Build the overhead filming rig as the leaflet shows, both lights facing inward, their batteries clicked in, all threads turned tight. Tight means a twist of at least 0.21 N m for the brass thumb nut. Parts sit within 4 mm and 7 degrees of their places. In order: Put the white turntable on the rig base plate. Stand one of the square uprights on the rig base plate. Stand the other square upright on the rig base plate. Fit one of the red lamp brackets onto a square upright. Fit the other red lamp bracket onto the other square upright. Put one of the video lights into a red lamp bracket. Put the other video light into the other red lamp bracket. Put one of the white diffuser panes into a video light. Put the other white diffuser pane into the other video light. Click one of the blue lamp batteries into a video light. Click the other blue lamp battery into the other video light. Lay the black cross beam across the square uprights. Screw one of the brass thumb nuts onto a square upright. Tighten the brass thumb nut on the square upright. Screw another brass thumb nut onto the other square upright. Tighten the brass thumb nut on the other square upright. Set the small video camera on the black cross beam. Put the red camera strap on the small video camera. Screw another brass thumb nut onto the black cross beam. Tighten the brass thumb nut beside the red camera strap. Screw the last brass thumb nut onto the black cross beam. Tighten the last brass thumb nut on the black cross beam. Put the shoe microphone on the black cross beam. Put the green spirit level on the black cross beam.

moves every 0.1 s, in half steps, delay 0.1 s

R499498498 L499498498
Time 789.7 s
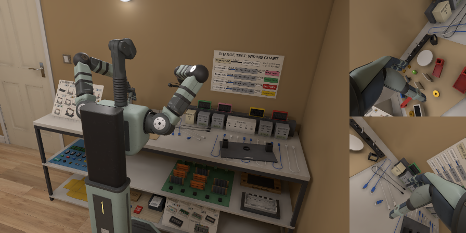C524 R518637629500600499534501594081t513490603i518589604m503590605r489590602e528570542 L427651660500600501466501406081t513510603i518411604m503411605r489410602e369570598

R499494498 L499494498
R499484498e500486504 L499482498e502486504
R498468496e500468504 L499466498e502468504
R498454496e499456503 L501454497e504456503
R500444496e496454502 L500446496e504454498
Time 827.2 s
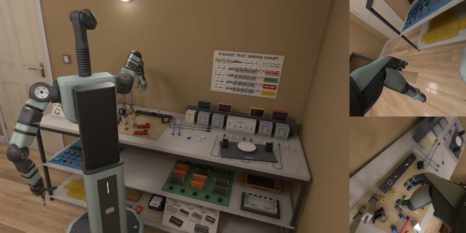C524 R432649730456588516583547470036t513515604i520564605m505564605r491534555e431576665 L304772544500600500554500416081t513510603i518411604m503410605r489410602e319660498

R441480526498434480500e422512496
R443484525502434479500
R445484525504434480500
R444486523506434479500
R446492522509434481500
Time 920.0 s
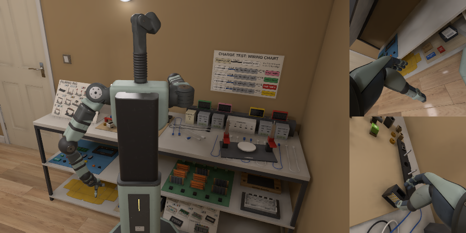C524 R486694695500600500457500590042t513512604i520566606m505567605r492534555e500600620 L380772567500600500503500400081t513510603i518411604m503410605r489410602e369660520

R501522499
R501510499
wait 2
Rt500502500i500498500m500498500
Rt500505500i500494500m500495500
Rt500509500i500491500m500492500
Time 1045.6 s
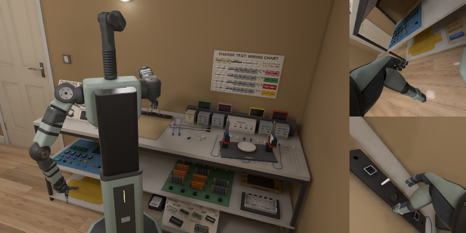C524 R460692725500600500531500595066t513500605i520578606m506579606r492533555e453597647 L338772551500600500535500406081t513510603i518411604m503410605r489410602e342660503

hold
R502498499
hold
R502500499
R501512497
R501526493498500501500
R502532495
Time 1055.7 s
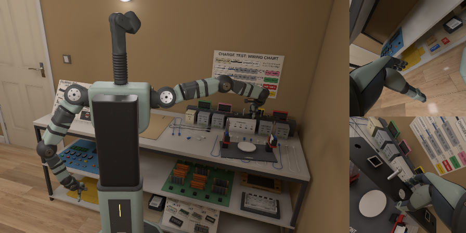C524 R621647600499600499512501599047t513509605i520568605m505568605r492535547e560583550 L358772556500600500504500400081t513510603i518411604m503410605r489410602e347660510

hold
R497496497
hold
R497504497
R498512496
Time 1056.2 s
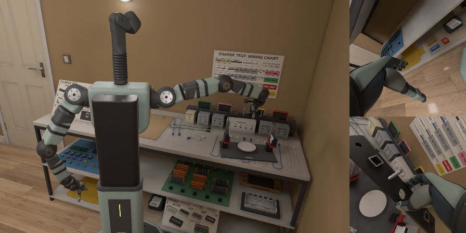C524 R621647599499600499512501599047t513508605i519568605m506568605r492536546e560583550 L358772556500600500504500400081t513510603i518411604m503410605r489410602e347660510

R498516496
R500514497
R497516497
R497518497
R497520497
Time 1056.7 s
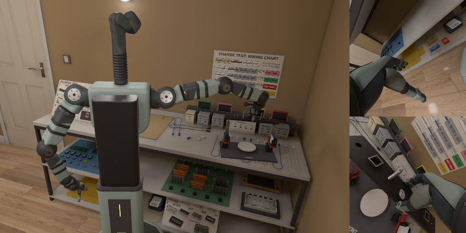C524 R621652599499600499512501599047t513508605i519568605m506568605r492536546e561585550 L358772556500600500504500400081t513510603i518411604m503410605r489410602e347660510

R499520499
hold
R497502497
hold
hold
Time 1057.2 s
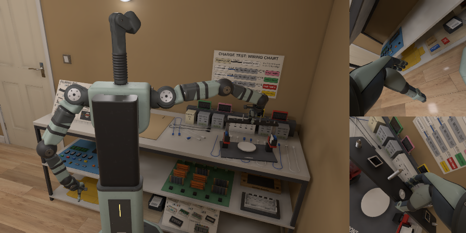C524 R621656599499600499512501599047t513508605i519568605m506568605r492536546e561588550 L358772556500600500504500400081t513510603i518411604m503410605r489410602e347660510

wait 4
Rt501511499i500495500m500495499
Rt501500500i500499500m500499500
Rt500499500i500501500m500501500
hold
Rt499500500i500501500m500501500
Rt500499500i500501500m500501500
Rt500495500i500505500m500505500
Rt500494500i500507500m500507500r500499504
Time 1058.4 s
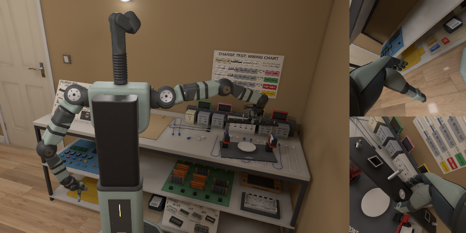C524 R621656599499600499512501599052t512506605i520570605m506570605r492536546e561588550 L358772556500600500504500400081t513510603i518411604m503410605r489410602e347660510

Rt500496500
Rt500500499r500499504
Rt500501500r500499504
Rr500499504
Rr500499504
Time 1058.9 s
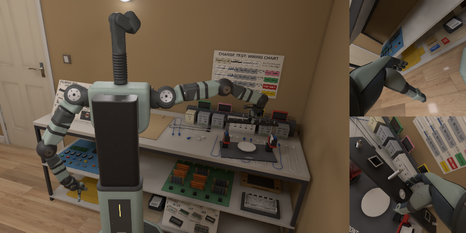C524 R621656599499600499512501599062t512502605i520577605m506577605r492535552e561588550 L358772556500600500504500400081t513510603i518411604m503410605r489410602e347660510

hold
hold
R496478499t500502500i500496500m500497500
R492456500t500506500i500493500m500493500
R475432509500496500500t500509500i500495500m500495500
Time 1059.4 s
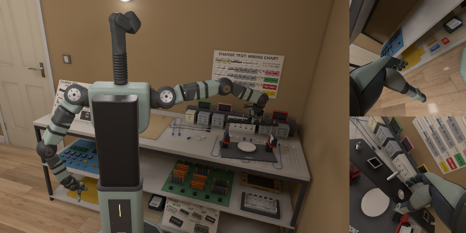C524 R621652599499600499512501599057t512504605i520573605m506574605r492534555e560585551 L358772556500600500504500400081t513510603i518411604m503410605r489410602e347660510

R454420520500494500500t500504500i500495500m500495500
R431420537500494500500t500503500i500495500m500495500
R411430552500494500500t500503500
R398450561500492500500
R392468564500492500500t500504499i500498500m500497499
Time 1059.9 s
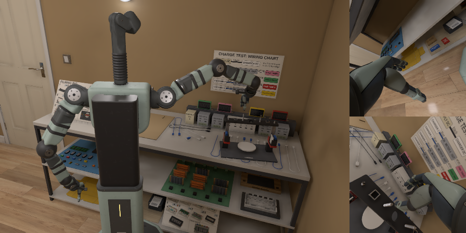C524 R605634608500600499507501600044t512511605i520567605m506567606r492534555e551565558 L358772556500600500504500400081t513510603i518411604m503410605r489410602e347660510

R388482562500492500500t500500499i501500500m499500500
R385492560500492500500t500500499
R383500556500492500500t500499500i500501500m500501500
R383506550499492501500
R380510547501494501500
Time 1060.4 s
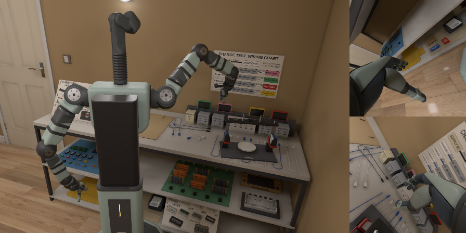C524 R575632625500600499500501600042t513512604i520566605m505566605r492534555e530550574 L358772556500600500504500400081t513510603i518411604m503410605r489410602e347660510

R380516544501494501500
R381520540500494500500
R381522537500494500500
R378522534500494500500
R379526530500494500500
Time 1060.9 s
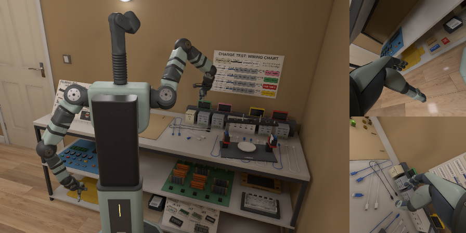C524 R544637636500600499495501600042t513512604i520567605m505566605r492534555e509545584 L357772556500600500504500400081t513510603i518411604m503410605r489410602e347660510

R378528529500494500500
R378530526
R379532525501496501500
R379534522501494501500e410522515
R379538519500494500500e425518507
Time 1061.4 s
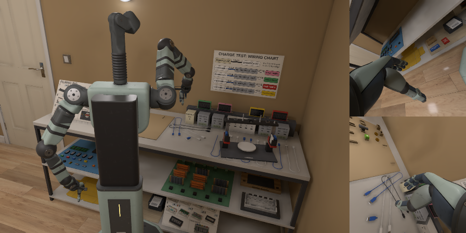C524 R508647645500600500490500599042t513512604i520567605m505566605r492534555e482547590 L357772556500600500504500400081t513510603i518411604m503410605r489410602e346660510

R380540517500496500500e457504496
R382538516500496500500e483498495
R383540514501496501500e494504503
R383542517501496501500e489516512
R382546516500496500500e488528522
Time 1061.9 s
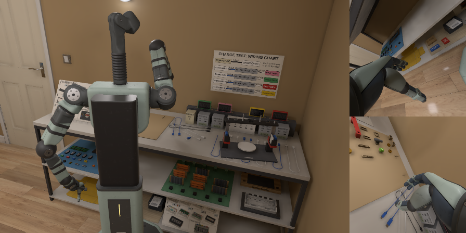C524 R479657649500600500486500599042t513512604i520567605m505566605r492534555e476548590 L357772556500600500504500400081t513510603i518411604m503410605r489410602e346660510

R382548513500496500500e484538529
R384550513501496499500e489546536
R386554512501496499500e485560540
R389558511501496501500e477570539
R393562513501496501500e479584540
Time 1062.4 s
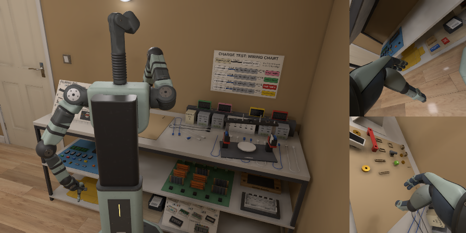C524 R448671653501600499482501598042t513512604i520567605m505566605r492534555e472559598 L357772556500600500504500400081t513510603i518411604m503410605r489410602e346660510

R394566514e476596538
R400570514501498501500e477608533
R410572512e481614526
R433566511500498500500e481604515
R454554509e479586505
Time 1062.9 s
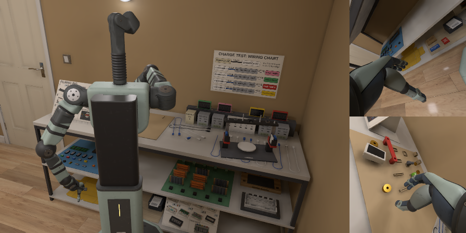C524 R422689657500600499480501598042t513512604i520567605m505567605r492534555e466585607 L357772556500600500504500400081t513510603i518411604m503410605r489410602e346660509

R472540507e485564502
R485530502e492544500
R494516500
hold
hold
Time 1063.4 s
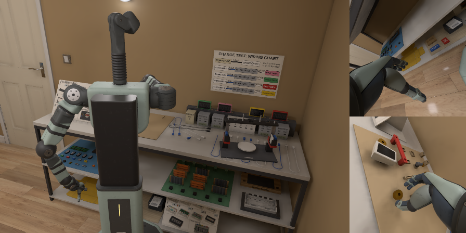C524 R416698658500600499480501598042t513512604i520567605m505567605r492534555e463600607 L357772556500600500504500400081t513510603i518411604m503410605r489410602e346660510

hold
hold
R504498498
R507500498
R507500498
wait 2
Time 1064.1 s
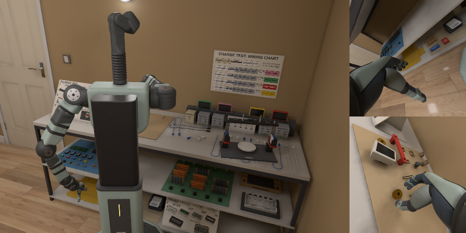C524 R416698659500600500480501598042t513512604i520567605m505567605r492534556e463600607 L357772556500600500504500400081t513510603i518411604m503410605r489410602e346660509

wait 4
R501512499
R500524500501500501500
R500528500e503538500
R500522500e506532500
R504512498e503518500
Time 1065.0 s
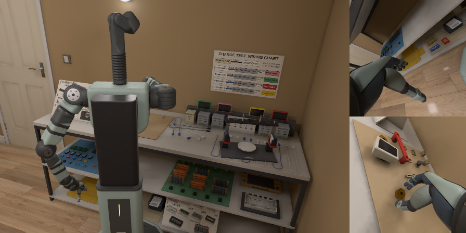C524 R416702659500600500480500598042t513512604i520567605m505567605r492534556e463604607 L357772556500600500504500400081t513510603i518411604m503410605r489410602e346660510

R501502499e500510500
Re500504500
hold
hold
Rt500502500i500498500m500499500
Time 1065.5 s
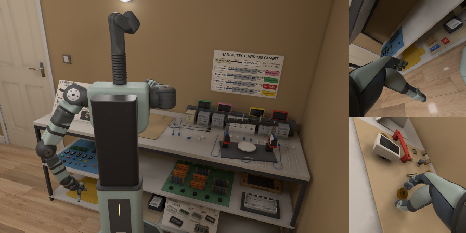C524 R416704659500600500480500598042t513512604i520567605m505567605r492534556e464607607 L357772556500600500504500400081t513510603i518411604m503410605r489410602e346660509

Rt500505500i500495500m500495500
Rt500509500i500492500m500492500
Rt500511500i500490500m500490500
Rt500502500i500499500m500499500
Rt501507499i500496499m500497499r500500499
Rt501513497i499493498m500495498r500500497
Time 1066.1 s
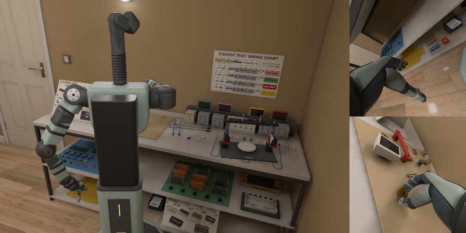C524 R416704659500600500480500598025t513521604i520558606m505558605r492534555e464607607 L357772556500600500504500400081t513510603i518411604m503410605r489410602e346660509

Rt501514496i499492498m500493498
Rt501513496i499492498m500493498r500500498
Ri499491498r500500498
Rt501512497r500500498
Ri499492498r500500498
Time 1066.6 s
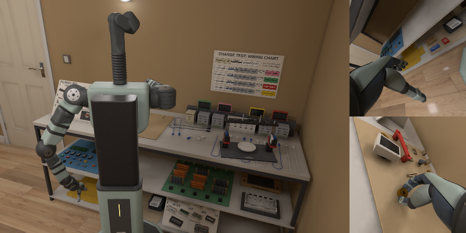C524 R416704659500600500480500598021t513523604i520557605m506556605r492534552e464607607 L357772556500600500504500400081t513510603i518411604m503410605r489410602e346660509

hold
R503496497r500500498
R510478495500498500500
R520454494501494501500
R546434485501484501500r500501498
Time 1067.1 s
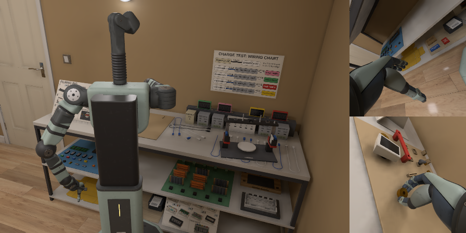C524 R416703658500600500479500598021t513523604i520556605m506556604r492534549e465605607 L357772556500600500504500400081t513510603i518411604m503410605r489410602e346660509

R573424475500476500500
R598426468500472500500t501514496m499494498
R608434463500470500500t502516495i498491498m499493498r500501499
R613442460500470500500t502518494m499492497
R619448460500470500500t502519494i498490497e626442472
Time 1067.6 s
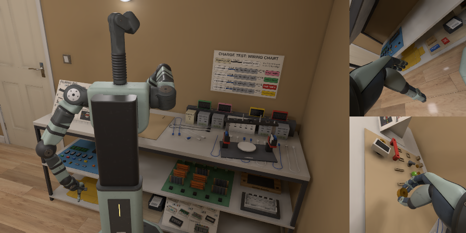C524 R436685652499600501460499591021t513523604i520556605m505556605r492535547e487582610 L357772556500600500504500400081t513510603i518411604m503410605r489410602e346660509

R619456460500470500500m500492497
R622460460499468499500i499489497
R622462460499468499500
R623464458500470500500
R621466457500470500500
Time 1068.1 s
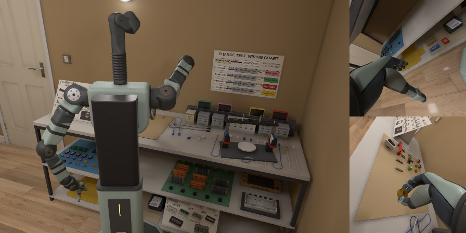C524 R467673642500600501436499577020t513523604i520556605m505556604r492536547e519569598 L357772556500600500504500400081t513510603i518411604m503410605r489410602e347660510

R621466457500468500500e596488414
R619466460500468500500e579490415
R622466460499468499500
R622466460499466499500
R622466460499466499500
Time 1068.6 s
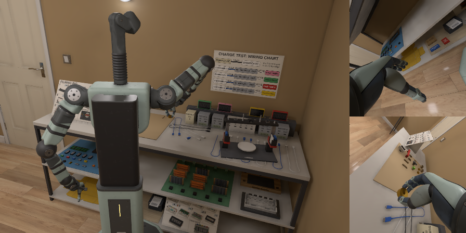C524 R499664631498600501417498555020t513523604i520556605m505556604r492536547e542564576 L358772556500600500504500400081t513510603i518411604m503410605r489410602e346660510

R622464460499466499500
R623462461500464497500
R623460461500464497500
R622460460497462497500
R622458460497460497500
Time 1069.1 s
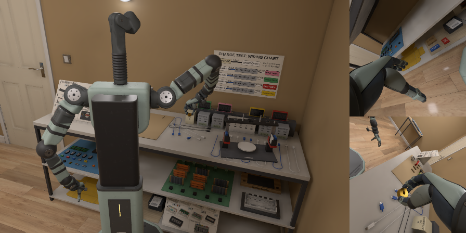C524 R533654620497600501403497523020t513523604i520556605m505556604r492536547e547561563 L358772556500600500504500400081t513510603i518411604m503410605r489410602e346660510

R620456461500460497500
R622456460500458497500
R619458460497456497500
R616462460497456497500
R609472465500458497500
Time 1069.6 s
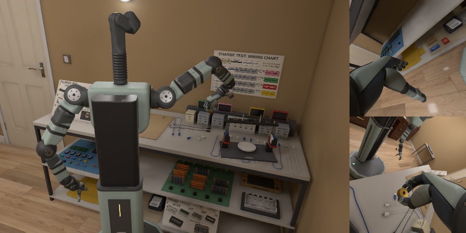C524 R562644611497600500401497488020t513523604i520556605m505556604r492536547e548564565 L358772556500600500504500400081t513510603i518411604m503410605r489410602e346660510

R592486471500464497500
R574500476497470497500
R550510481
R532518486500494497500
R517522494t501516495i498491497m500494498
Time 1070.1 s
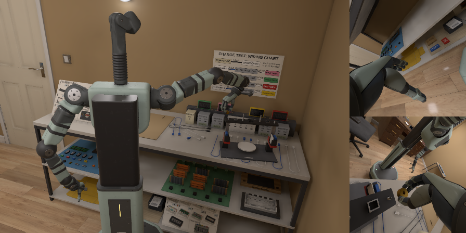C524 R584642603497600498408497460020t513523604i520556605m505556604r492536547e552579570 L358772556500600500504500400081t513510603i518411604m503410605r489410602e346660510

R507522495t500512497i499493498m500495499
hold
R499502499
hold
hold
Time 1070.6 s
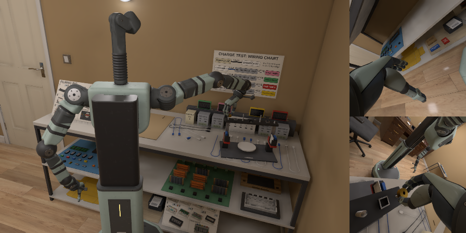C524 R587647603498600499409498459021t512523604i520556605m505556605r492536547e553584571 L358772556500600500504500400081t513510603i518411604m503410605r489410602e346660510

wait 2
R496498499
R493498499
hold
R496496496
hold
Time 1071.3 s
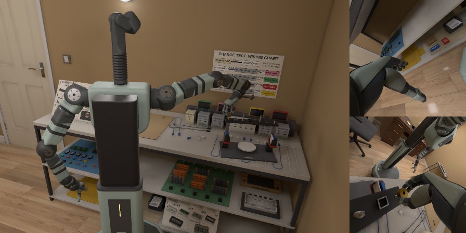C524 R586647603498600499409498459021t512523604i520556605m505556605r492536547e553583571 L358772556500600500504500400081t513510603i518411604m503410605r489410602e346660510

hold
Rt502513496m500494497
hold
hold
hold
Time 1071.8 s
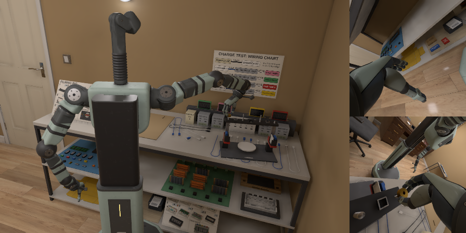C524 R586647603498600499409498459021t512523604i520556605m505556605r492536547e553583571 L358772556500600500504500400081t513510603i518411604m503410605r489410602e346660510

R500504500501500501500
R501512501502500504500
R500514500
R499514499
R497512497
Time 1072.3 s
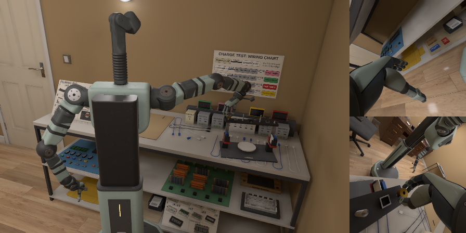C524 R586649603496600499409496459021t512523604i520556605m505556604r492536547e554586571 L358772556500600500504500400081t513510603i518411604m503410605r489410602e346660510

R497508497
R497504497
hold
Ri498493498m501495499
Rt502515496i498492498m501494498
Rm500494498
Rt502517495i499491497m500493497
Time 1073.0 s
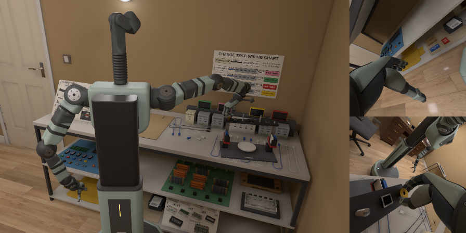C524 R586651603496600499409497459020t512523604i520556605m506556605r492536547e554588572 L358772556500600500504500400081t513510603i518411604m503410605r489410602e346660510

Rt503519494i499490497m500492497
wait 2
R498498496501516496500
R497498497501536493500
R497498497500564494500
R498498496499588499500t502513496i498493498m499495498
R500498497501590501500t503515496i498492498m499494498
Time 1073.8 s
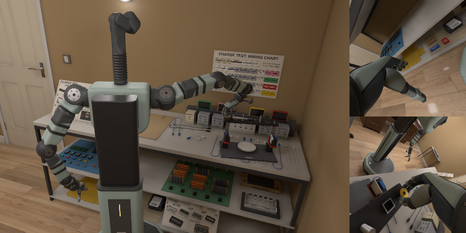C524 R586651603500600500400500493020t512523604i520556605m506556605r492536547e555583567 L358772556500600500504500400081t513510603i518411604m503410605r489410602e346660510

R500498497501580501500t503517495i498491498m500493498
R499498499500572500500
R500500500499560499500t503513497i499493498m500494498
R499498499500540500500
R497498497500528500500
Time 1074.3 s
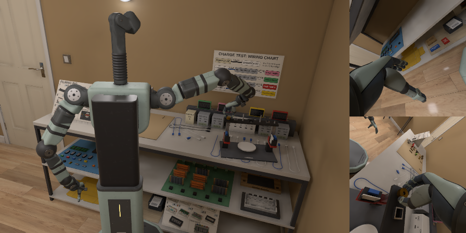C524 R587651603500600499417500555021t512523604i519556605m505556605r492536547e558575551 L358772556500600500504500400081t513510603i518411604m503410605r489410602e346660510

R499498499500524500500t503515496i499491498m500493498
R499498499500522500500t503517494i499490497m500492497
R497498497503522500500t503519494i499489497
R497498497503524500500t502516495i499491497m500493497
R497498497500524500500t502513496i499493498m500495498
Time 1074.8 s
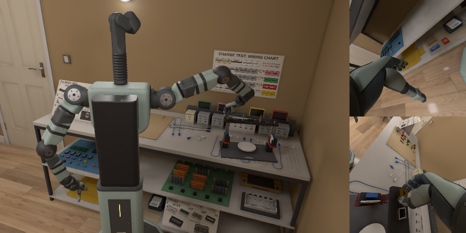C524 R586651603500600500431500572020t513523604i520556605m505556605r492536547e557572549 L358772556500600500504500400081t513510603i518411604m503410605r489410602e346660510

R499498499500524500500
R499498499500526500500
R499498499500552500500e475460518
R499498499500588500500e455436546
R496498499499608501500t502514496i498492498m500494498e435430573
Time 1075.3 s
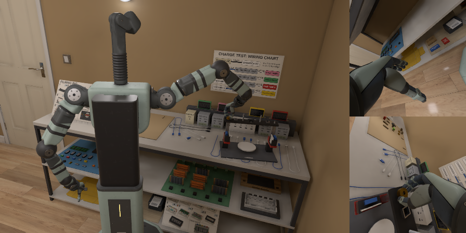C524 R587652603500600500461500592021t513523604i520556605m506556605r492536547e554565550 L358772556500600500504500400081t513510603i518411604m503410605r489410602e346660510

R496498502499614501500t502516495i498491497m500493497e425440584
R499498501500616500500t503518494i498490497m500492497e422448575
R499498499500616500500t503519494i498489497m499491497e415460577
R499498499500614500500
R497500500500614500500
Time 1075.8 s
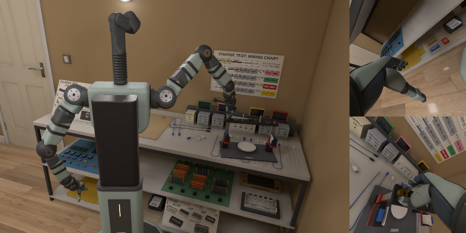C524 R586651603499600499560501580020t513523604i519556605m505556604r492536547e534550569 L358772556500600500504500400081t513510603i518411604m503410605r489410602e346660510

R497500500500614500500
R500500500500616500500
R500500500500616500500
R500500500500616500500
R501500499499616501500
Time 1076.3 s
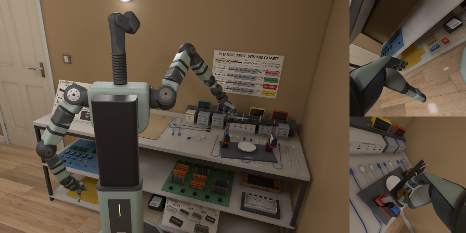C524 R586651603500600500599500488020t513523604i519556605m505555604r492536547e515551587 L357772556500600500504500400081t513510603i518411604m503410605r489410602e346660510

R501500499499618501500
R500500500499618501500
R500500500501616501500
R500500497501616501500
R500498497501616501500
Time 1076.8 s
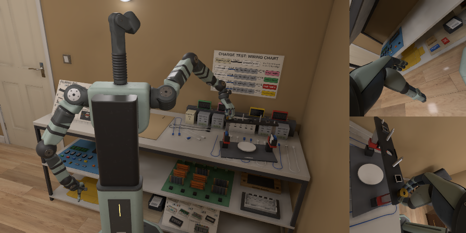C524 R586651603500600500538500407020t513523604i519556605m505555604r492536547e520565595 L357772556500600500504500400081t513510603i518411604m503410605r489410602e346660510

R499498499500614503500
R500500497500614503500e569584482
R500498497501616501500
R500498497501612501500e570562453
R500498497501578501500
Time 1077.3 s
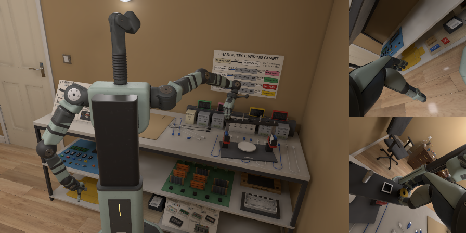C524 R586652604501600499431500428020t513523604i519556605m505555605r492536547e540588590 L358772556500600500504500400081t513510603i518411604m503410605r489410602e347660510

R500496494501534501500
hold
Rt501515496i499492498m501495498
R499498499t501513496i499493498
Rt501511497i500494499m500496499
